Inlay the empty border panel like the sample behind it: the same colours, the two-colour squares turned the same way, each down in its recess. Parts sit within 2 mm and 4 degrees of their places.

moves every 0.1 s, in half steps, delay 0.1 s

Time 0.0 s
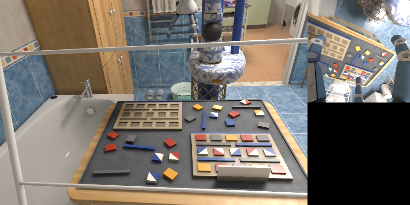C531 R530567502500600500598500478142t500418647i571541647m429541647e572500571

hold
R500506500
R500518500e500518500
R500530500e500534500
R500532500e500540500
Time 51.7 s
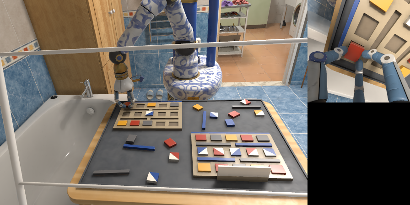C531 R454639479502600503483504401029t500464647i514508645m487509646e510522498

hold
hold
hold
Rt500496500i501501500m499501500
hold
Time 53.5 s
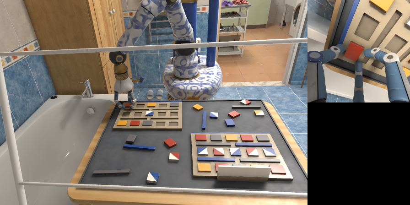C531 R454639479502600503483503401045t500457647i522513646m479512646e510522499

R516472492500512500500
R534478482500526500500
R560488466498546501500
R581496454498564501500
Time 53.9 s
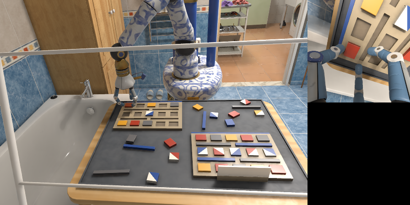C531 R458635477502600503474503403052t500457647i526515646m474515646e514520500

R599498444500578500500
R610500438499586498500e574498487
R613500436500588500500
R611500437500588500500
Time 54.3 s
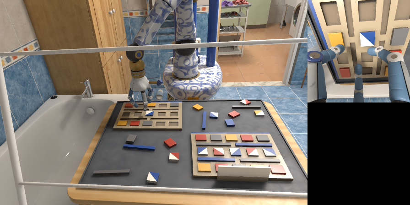C531 R477634466502600501429502430053t500457647i526515646m474515646e528518499

R611500437500588500500
R609500438500586500500
R601500443500580500500
R585500453500568500500e569520490
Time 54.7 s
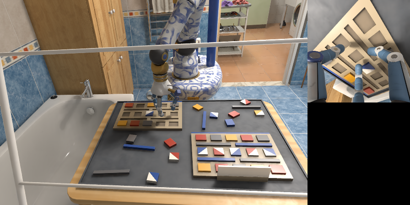C531 R500634452500600500401500485053t500457647i526515646m474515646e544520497

R561500468500548500500e552518492
R536500481500528500500
R516500490499514498500
hold
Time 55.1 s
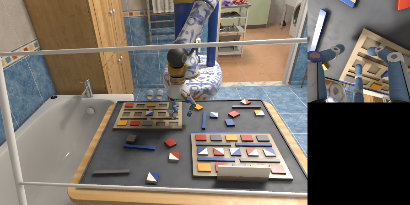C531 R513634445500600500402500522053t500457647i526515646m474515646e555523495

hold
hold
B500503500
B500512500
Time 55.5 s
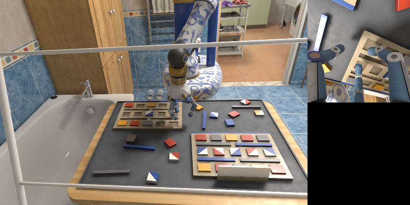C531 R514634444500600500403500524053t500457647i526515646m474515646e556523495

B500525500
B500536500
B500541500
B500541500
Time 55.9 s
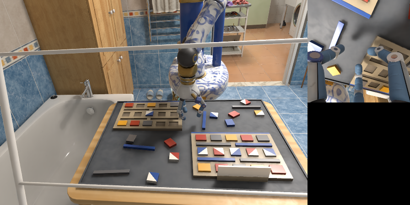C531 R525634443501600500403500524053t500457647i526515646m474515646e564523494

B500536500
B500527500
B500514500
hold
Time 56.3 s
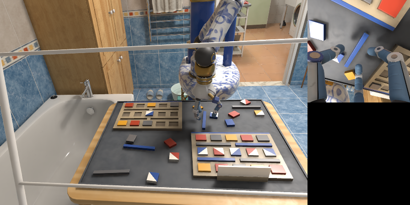C531 R539634441500600500403500524053t500457647i526515646m474515646e579523492

hold
hold
hold
hold
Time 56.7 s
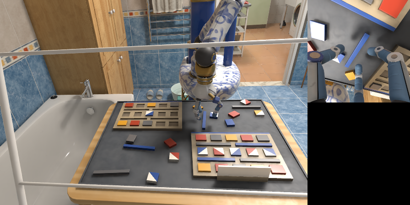C531 R539634441500600500403500524053t500457647i526515646m474515646e580523492

hold
Rt500513500
hold
Rt500510500
hold
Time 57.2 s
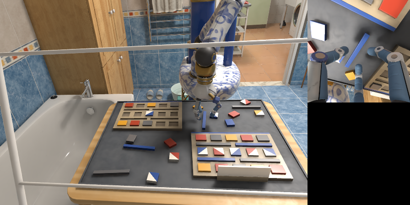C531 R539634441500600500403500524045t500468647i526515646m474515646e580523492

hold
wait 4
R499518503
R497536503
R497528503
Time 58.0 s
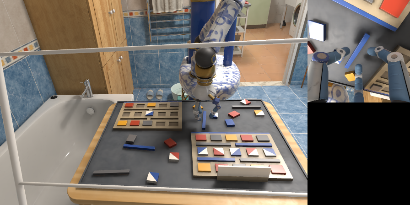C531 R538636442500600500403500524044t500470647i526515646m474515646e580524492

R498510501
hold
hold
R500514500t500503500i498499500m502499500
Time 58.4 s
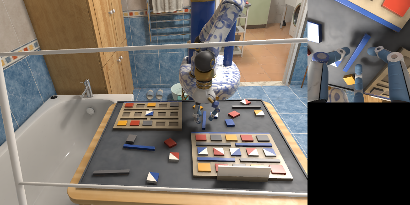C531 R538639442500600500403500524044t500470647i526515646m474515646e580525490

R500526500t500509500i493496500m507496500
R500522500t500513500i490494500m510494500
Rt500512500i490494500m510494500
Rt500506500i496497500m504498500
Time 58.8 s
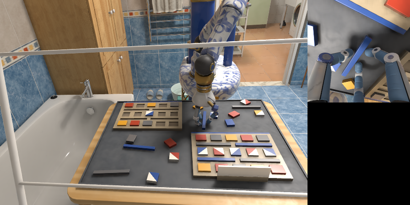C531 R538643442500600500403500524028t500480647i520512647m481511646e580527487

Rt500501500i495497500m504498500
Rt500503498i497498498m503498498
Rt500505498i495497498m504497498
R498498501t500506498
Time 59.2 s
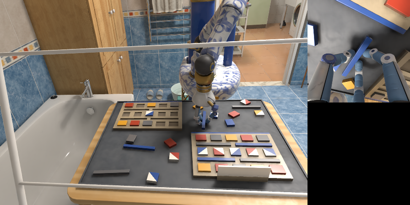C531 R538643442500600500403500524019t500483647i515509646m485509646e580527487

R494484500500504500500
R486470503500508500500i498497499m502497499
R466458506502518499500t500504498
R441458508502528499500
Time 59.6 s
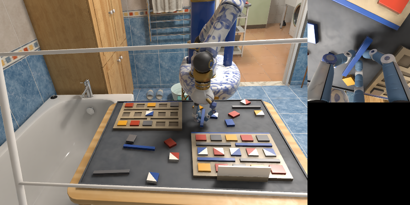C531 R536639442500600500404500528018t500484647i514510646m485509646e579526489

R415472511502542499500
R395490516502554499500
R383498518502562499500
R378500520502564499500e450536450
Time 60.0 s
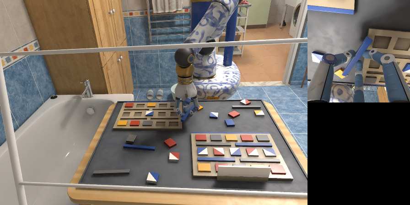C531 R518634445502600501418501558018t500484647i514509646m485509646e573526486

R378500520502562499500
R380500519502562499500
R378500520500564500500
R378500522500562500500
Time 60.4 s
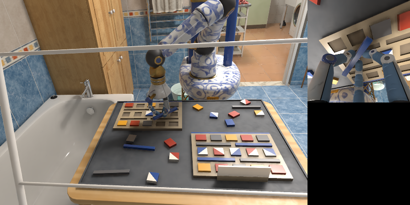C531 R492634450503600502453500588018t500484647i514509646m485509646e560534476

R380500521500562500500
R386500519500560500500i499497499m501496499
R404502515500550500500
R424506512500540500500e439540490
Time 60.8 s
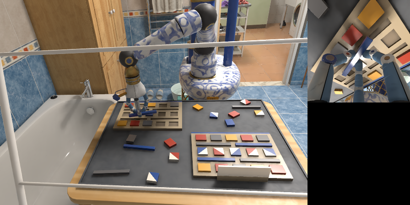C531 R468634454505600500495500600018t500484647i515509646m485509646e543543470

R450514509500526500500
R474518505500514500500
R492512501
R497504499
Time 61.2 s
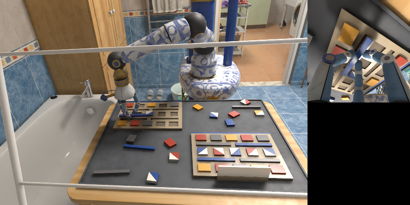C531 R459637456505600500512499599018t500483647i515509646m485508646e533550469

R500500500498500501500
hold
hold
R501504497501496504500
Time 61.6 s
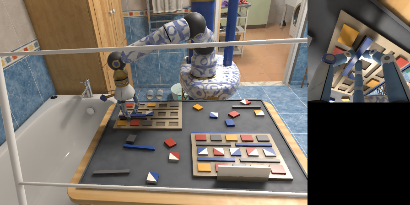C531 R459637456505600499512500599018t500483647i515509646m485508646e532550469

R499508498503494508500
R499510498
R500508500
R500506500
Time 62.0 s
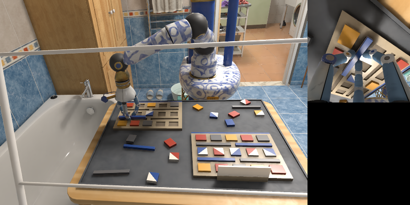C531 R458639455502600500509500600018t500483647i515509646m485508646e534550468

hold
hold
hold
Rt500498500i501501500m499501500
hold
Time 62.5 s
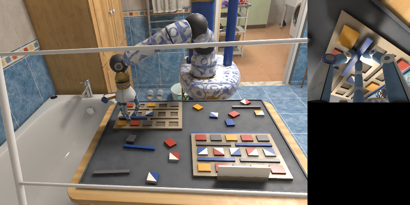C531 R458639455502600500509500600018t500483647i514509646m485508646e534551468

hold
Rt500498500i501500500m498500500
Ri501500500
Rm499500500
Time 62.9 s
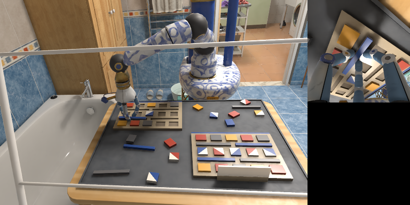C531 R458639455502600500509500600022t500481647i515510646m483509646e534551468

Ri501500500m499501500
Rt500499500
Ri501501500m499501500
Rm499501500
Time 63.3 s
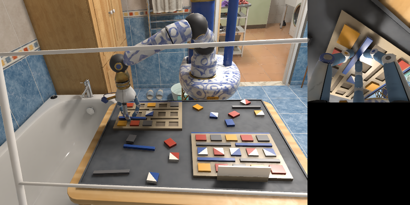C531 R458639455502600500509500600024t500480647i516510646m482510646e534551468

Rt500499500i501501500
Ri501500500m499500500
Ri501500500m499500500
R500498500i505503500m495502500
R500490500
R499480498500498500500t500500501
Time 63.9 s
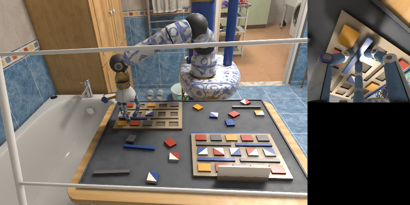C531 R458639455502600500509500600027t500480646i518512646m480511646e534551468

R500478489500486500500i502501500
R502482476500472500500i501500500m500501500
R502490459500450500500t500500499
R500496445500432500500
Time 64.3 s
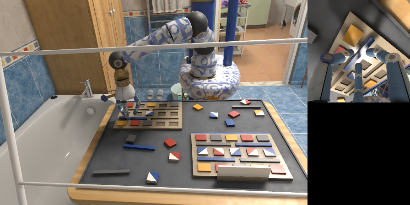C531 R459635453502600501499499600033t500479647i522514646m477513646e534549469

R499500432498416501500e488516496
R500500423496406501500
R502500421498404501500
R501498425498408501500
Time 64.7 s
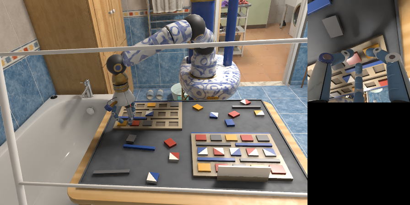C531 R459635439501600501445500583033t500479646i522514646m477513646e531552468

R501500436496420501500
R502504451496438501500
R501508468497460499500
R500512483499478498500
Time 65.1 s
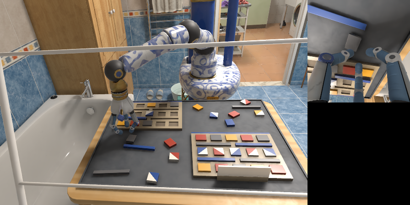C531 R459635426500600501408500539033t500479646i522514646m477513646e526557468

R499508492
hold
hold
R501500502
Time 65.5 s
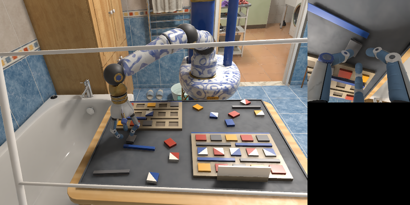C531 R459637423501600501405500530033t500479646i522514646m477513646e524559468

hold
Rt500488500
Rt500484501
Rt500483501
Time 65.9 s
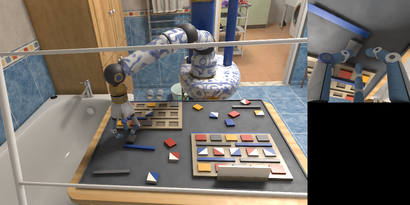C531 R459637423501600501405501530035t500477646i522514646m477513646e525559468

Rt500482500
Rt500483499
hold
hold
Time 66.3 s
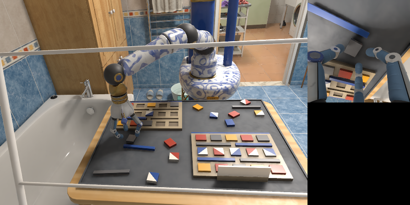C531 R459637423501600501405501530050t500454647i522514646m477513646e525559468

Rt500498500
hold
hold
R499520498t500506500i497497500m504498500
R501536497500498500500t500512500
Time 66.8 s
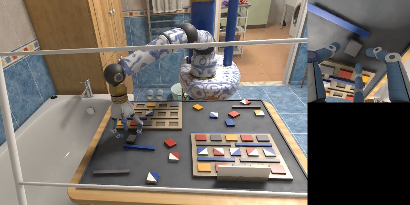C531 R459637423501600501405500530054t500448646i522514646m477513646e525559468

R501530497t500512500i497497500
Rt500512500i496498500m504498500
R500500500t500512500i496498500m503498500
Rt500512500m503498500
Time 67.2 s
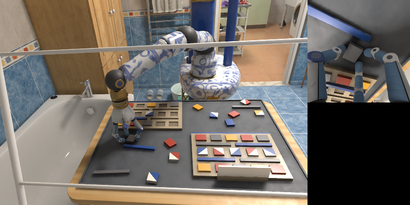C531 R459642423501600501404501530037t500462647i518510646m482511646e524561467

Rt500503500i499500500m500499500
Rt500502499i495496498m505496498
R501498502m505496497
R500484506500504500500t500505498i494495497m507495497
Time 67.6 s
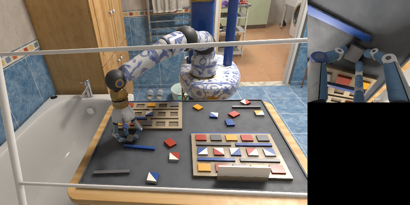C531 R459642423501600501404501530033t500465647i516510646m484510646e524561467

R503468516498512501500i496497498m504496498
R508460542500528500500e530458506
R514464569500544500500i498497499m502497500e543446508
R516478598502562499500
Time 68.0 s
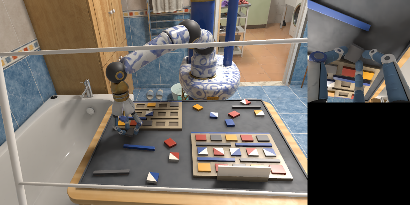C531 R460636429501600500409501543030t500465647i514510646m486509645e527556468

R519492619502576499500
R520498629502584499500i499496499m502496498
R523500632502584499500
R523500632504584499500e531466516
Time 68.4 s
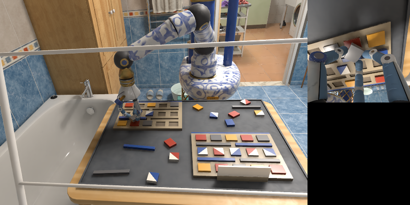C531 R464634453500600499445501583030t500465647i514509646m486509646e537543472

R522500628504584499500e526476512
R519502614504574499500e516484509
R514504593502560499500e507490508
R509510562502540499500
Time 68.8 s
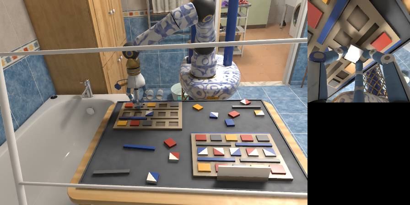C531 R469635478500600499497501600030t500465647i515509646m486509646e542537475

R506514534502522499500i499496499m501496499
R501510515502510499500
hold
R501500502502500499500
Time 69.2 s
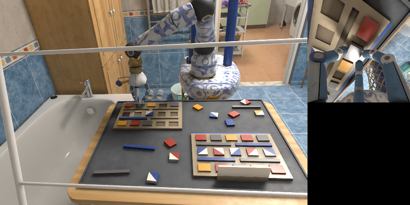C531 R470637485500600499512501599030t500465647i515509646m486509646e542536476

hold
R500500500
R499506498502500499500
R499512498503500497500
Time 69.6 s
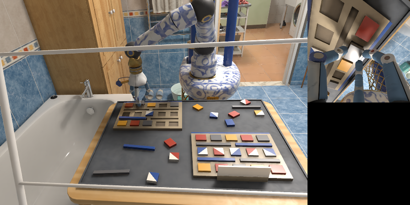C531 R470637485501600500512500599030t500465647i515509646m486509646e542537476

R500512500
R500508500
R500504500
R500502500
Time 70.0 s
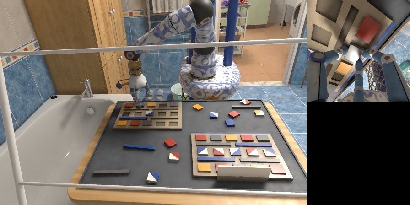C531 R470639485502600501512498599030t500465647i515509646m486509646e540538475

hold
hold
Rt500496501i501501500m499501500
Rt500495501
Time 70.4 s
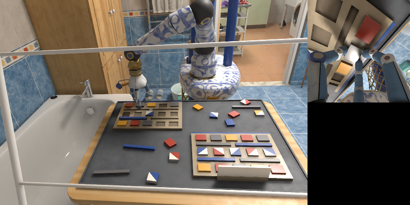C531 R470639485502600501512499599031t500464647i515509646m486509646e540539474

Rt500495501
Rt500495501i502501500m498500500
Rt500495501m498501500
Rt500495501
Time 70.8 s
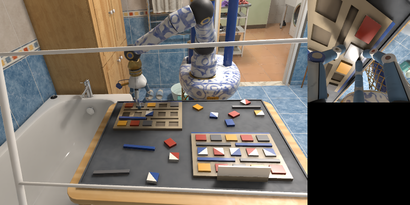C531 R470639485502600501512499599037t500458648i516510646m484510646e540538475

Rt500497500i501501500
Rt500499499i501501500m499501500
Rt500499499i501501500m499501500
Rt500499499i502500500m498501500
Rt500497500i502501500
Rt500497500i502501500m498501500
R500498500t500497500i502501501m497501501
R500488500500498500500t500497500i502501501
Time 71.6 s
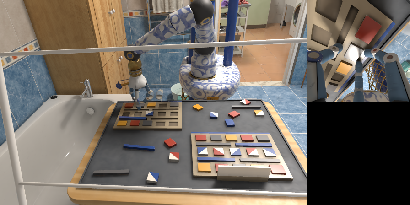C531 R470639485502600501512499599045t500453647i519511646m481512646e540539474

R504478499500496500500t500497499i502501500m497501500
R518478496500482500500m498501500
R535484492500466500500t500497499i502501500
R558490484498442501500t500498500
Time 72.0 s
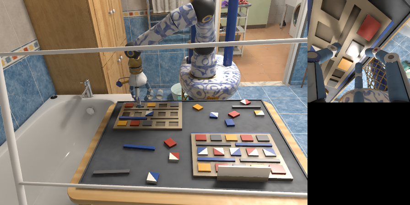C531 R471636484502600501506499600051t500450647i521512646m478513646e542536476

R577496479498422501500
R592498478500406500500e562450544
R601500475500396500500e561450553
R603500474500394500500
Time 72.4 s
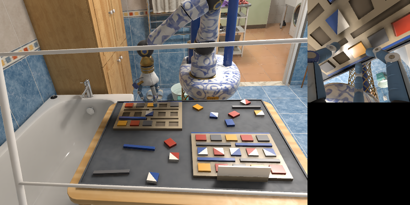C531 R486635480501600501456499590054t500448647i522513647m478513646e553527483

R603500474500394500500
R603498474499394498500
R603498474499396498500
R601498475499396498500
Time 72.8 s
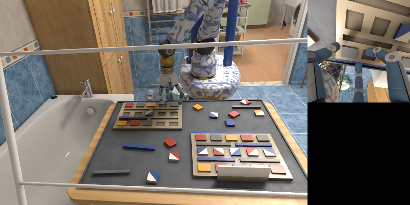C531 R508635475499600501405499532054t500448647i523513647m478513646e563517497

R601500473499398498500
R587500476499412498500
R570502482499430498500
R543508489499454498500
